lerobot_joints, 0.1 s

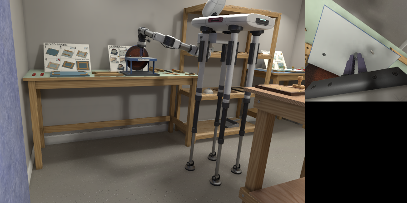R joints -79 104 79 76 78 104 151, 691 368 1015, 0 -1 -100, -49 87 -1, 11. Torso joints 574. Base. Camera -1107 1634 1111, 76 -60 -25, -61 -79 5
{"j1.pos": -78.6, "j2.pos": 104.0, "j3.pos": 79.3, "j4.pos": 75.8, "j5.pos": 78.3, "j6.pos": 103.5, "j7.pos": 150.7, "grip.pos": 10, "t1.pos": 573.6, "forward.pos": 0.0, "left.pos": 0.0, "turn_left.pos": 0.0}

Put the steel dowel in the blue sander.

{"j1.pos": -78.9, "j2.pos": 103.3, "j3.pos": 79.8, "j4.pos": 76.7, "j5.pos": 78.8, "j6.pos": 102.8, "j7.pos": 150.4, "grip.pos": 0, "t1.pos": 573.6, "forward.pos": 0.0, "left.pos": 0.0, "turn_left.pos": 0.0}
